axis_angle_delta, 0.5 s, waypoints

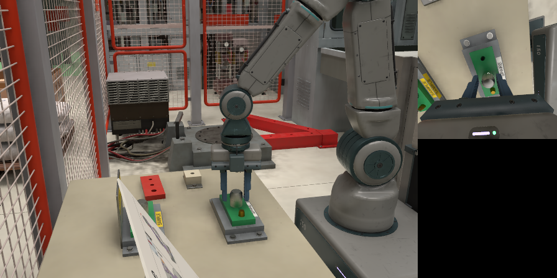R 351 -62 64, -1 1 -100, -98 19 1, 40. Base. Camera 565 740 483, -18 -93 -32, -98 19 -1

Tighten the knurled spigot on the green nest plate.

position: 0.0 0.0 0.0; rotation: 0.01 -0.01 1.00 55.3
base: 0.0 0.0 0.0
